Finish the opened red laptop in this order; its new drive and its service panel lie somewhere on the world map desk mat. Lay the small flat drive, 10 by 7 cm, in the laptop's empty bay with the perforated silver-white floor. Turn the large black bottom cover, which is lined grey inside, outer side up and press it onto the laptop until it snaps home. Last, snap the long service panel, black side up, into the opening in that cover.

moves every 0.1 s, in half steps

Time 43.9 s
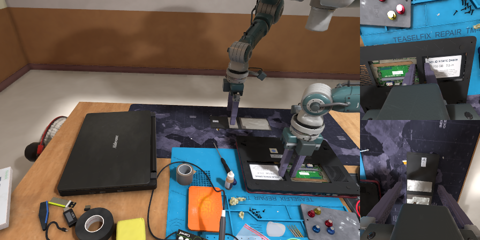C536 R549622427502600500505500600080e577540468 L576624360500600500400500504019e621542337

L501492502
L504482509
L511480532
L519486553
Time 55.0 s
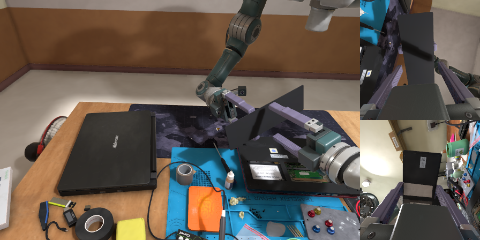C536 R546583361537485408533594498072e550547437 L556579359461514591467406501080e615536329

L501502502500500500500
R500500500
hold
hold
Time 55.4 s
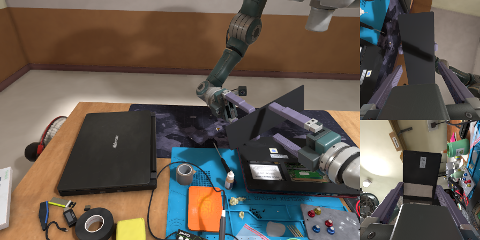C536 R546582361537485408533594498072e551547437 L556579360461514591467406500080e615536329

L495502509501502502500
L490504517
L487504522
L491502521
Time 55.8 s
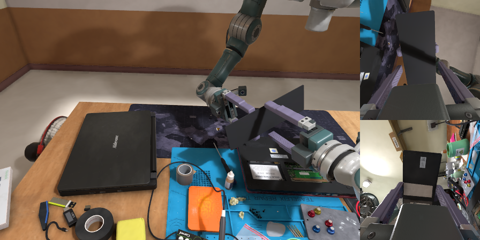C536 R546582361537485408533594498072e551547437 L554579362462513592468405500080e613536330

L493502516
L496502510
hold
L499500503
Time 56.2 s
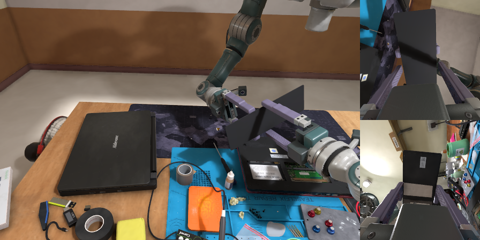C536 R546582361537485408533594498072e551547437 L553580365462513592468405500080e614537331

hold
L500500500500500500460
L500500500500500500460
L500500500500500500460
hold
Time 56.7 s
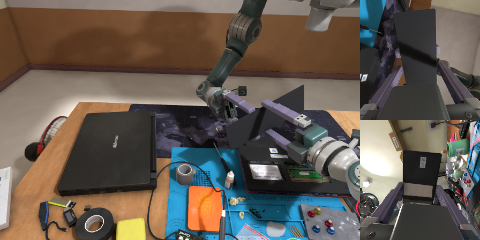C536 R546582361537485408533594498072e551547437 L553580365462513592468405501076e614537331

L500500500500500500460
L500500500500500500490
L500500500500500500490
L500500500500500500490
hold
hold
hold
hold
R500500500500500500510
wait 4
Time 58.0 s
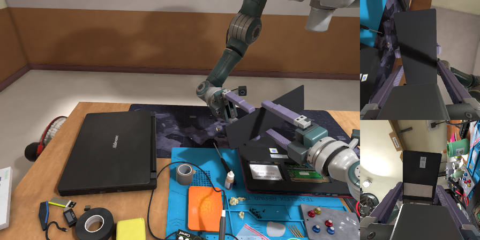C536 R546582361537485408534594498079e551547437 L553580365462514592468405501075e614537331

hold
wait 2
R496502510
R488504524
R478502541
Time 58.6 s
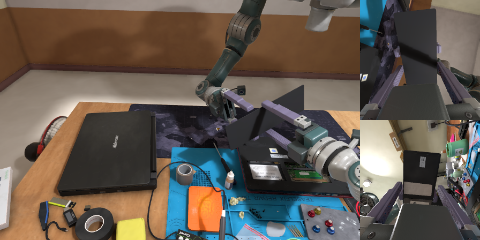C536 R545583363537485408533594498080e550547437 L553580365462514592468405501075e614537331

R472496548
R475490538 L504502500496502501500
R482486520 L508504499489504500500
R491488506 L518510497480508499500
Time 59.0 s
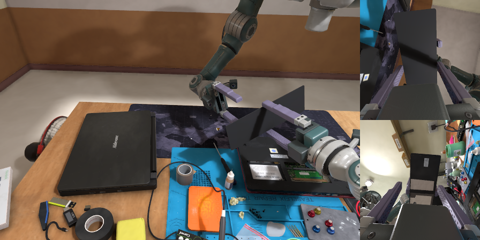C536 R540581370537485408533594498080e549547442 L554580365463516592468405504075e615537330

L526516496474510500500
L533524497467514498500
L533526497463516500500
L533528497461516499500
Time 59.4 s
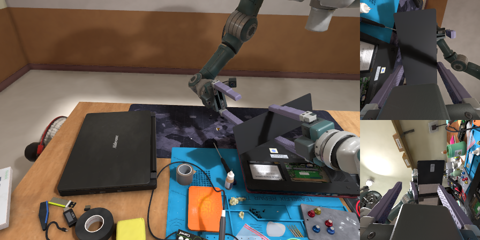C536 R540581370537485408533594498080e549547443 L560584364472536589469409527075e622535326

L533528495461516499500e528478474
L533530497461516499500e523478476
L531532496461516501500
L527532498461516501500
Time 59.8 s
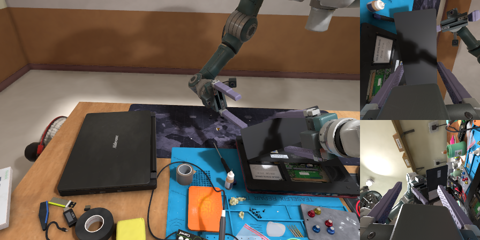C536 R540581370537485408533594498080e549547443 L566590364481559578473420554075e627531322

L526534496461516499500
L524536497461516499500
L525536498461516499500
L523538499461516499500
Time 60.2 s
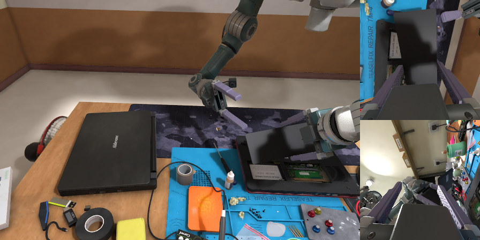C536 R540581370537485408533594498080e549547443 L571598363489579561480438576075e629529320

L521538498461516499500
L516540498461516499500
L514540498461516499500
L514542498461516499500
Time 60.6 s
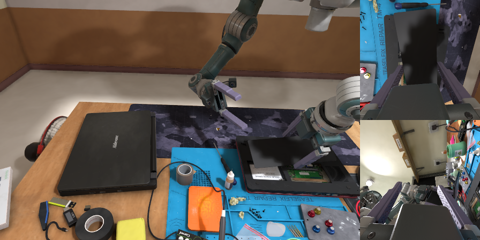C536 R540581370537485408533594498080e549547443 L575604363495591542487458590075e626531322

L512542497461516501500
L508542499461516501500
L506540500463514500500
L504536499467512498500
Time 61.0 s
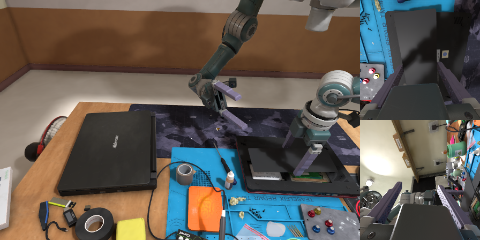C536 R540581370537485408533594498080e549547443 L577614363499599513498487599075e622535327

L501532497474510500500
L502528499483506500500
L502522499491504499500
L500512500
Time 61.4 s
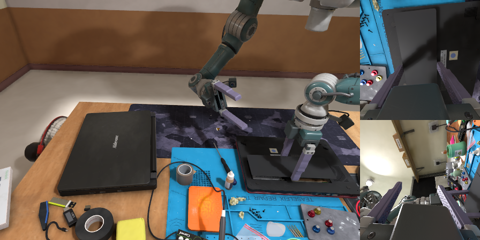C536 R540581370537485408533594498080e549547443 L577619363499600501503499600075e619538332

hold
hold
hold
L500508500
L502514499
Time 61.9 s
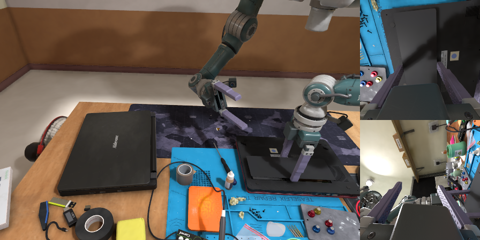C536 R540581370537485408533594498080e549547443 L577621362499600500504500600075e619539332

L500514500
L500512500
L500508500
L500504500500500500510
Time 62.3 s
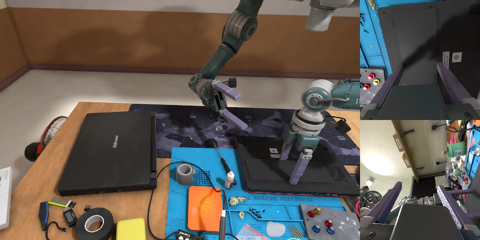C536 R540581370537485408533594498080e549547443 L577623363499600500504500600075e618539333

L500502500
hold
hold
hold
hold
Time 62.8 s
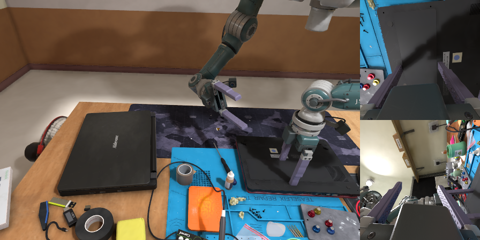C536 R540581370537485408533594498080e549547443 L577623363499600500504500600080e618539333

L500492500
L500488500
L500488500
hold
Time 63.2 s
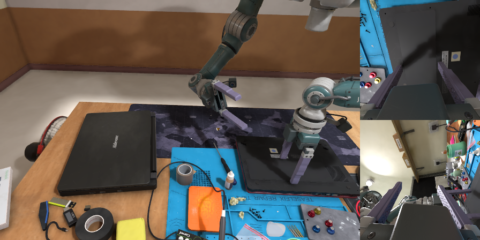C536 R540581370537485408533594498080e549547443 L577621363499600500504500600080e619539333

hold
hold
L500500500500500500474
hold
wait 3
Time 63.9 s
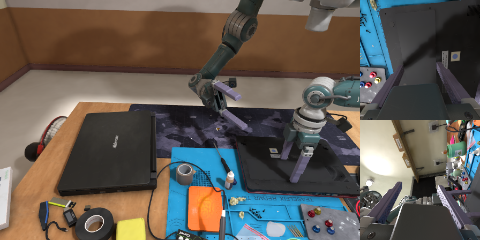C536 R540581370537485408533594498080e549547443 L577621363499600500504500600069e619539333

hold
hold
hold
L500502500
L500506500
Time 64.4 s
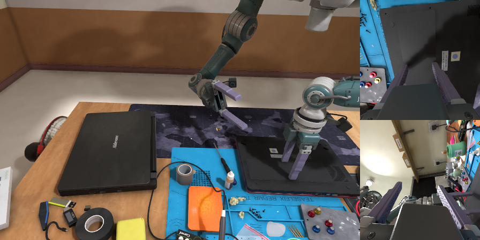C536 R540581370537485408533594498080e549547443 L577621362499600500504500600054e619539333

L500508500
L501508502
L500506500
hold
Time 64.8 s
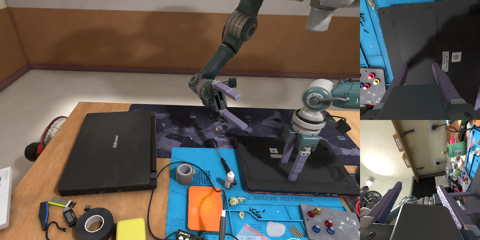C536 R540581370537485408533594498080e549547443 L577623363500600500504500600054e618539333

hold
L500506500
L500512500
L500516500
L500520500
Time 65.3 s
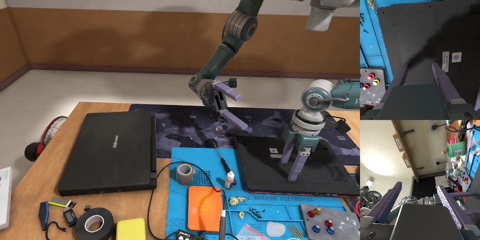C536 R540581370537485408534594498080e549547443 L577623363500600500504500600054e618539334

L500522500
L500524500
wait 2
L500498500
L499468498501500502526
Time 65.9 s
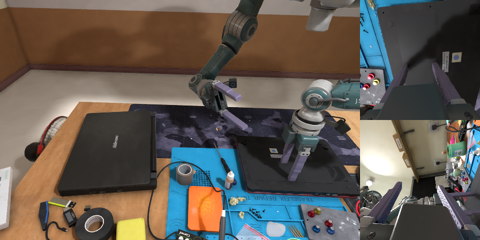C536 R540581370537485408534594498080e549547443 L577623363500600500504500600054e618540334

L493432492e500478468
L482410483
L471416475
L466432470
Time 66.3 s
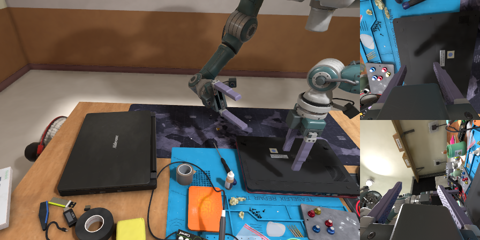C536 R540581370537485408533594498080e549547443 L574608360499600500504500600064e618535327

L471454475
L480472482
L490486491
hold
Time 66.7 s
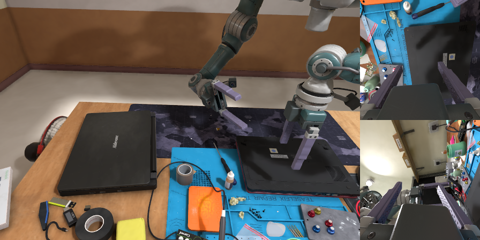C536 R540581370537485408533594498080e549547443 L570602356499600500504500600080e615532325

hold
hold
hold
hold
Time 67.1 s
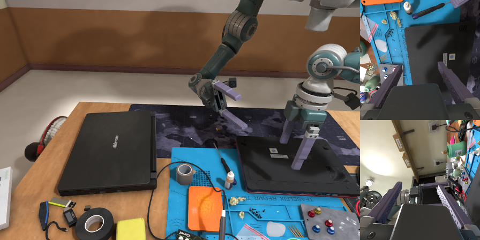C536 R540581370537485408533594498080e549547443 L570601356499600500504500600080e615532324

hold
hold
hold
hold
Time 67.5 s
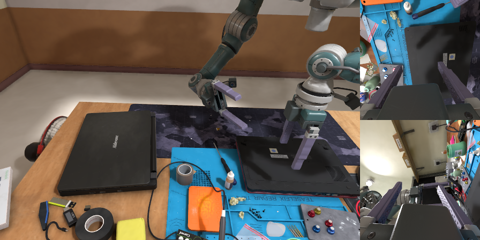C536 R540581370537485408533594498080e549547443 L570601356499600500504500600080e615532324

done
